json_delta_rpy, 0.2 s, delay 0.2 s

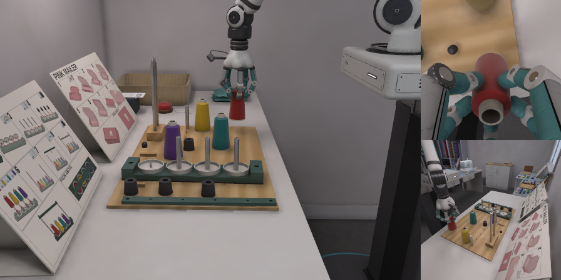R 454 -266 150, 0 0 -100, -93 -35 0, 39, tips 0 -27 146, 25 -8 146, 16 22 146, -16 23 146, -26 -8 146. Base. Camera 562 1058 471, -1 -94 -35, -100 1 1

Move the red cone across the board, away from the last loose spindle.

{"arm": {"position": {"x": -4.6, "y": 0.0, "z": -12.0}, "grip": 0.15}}
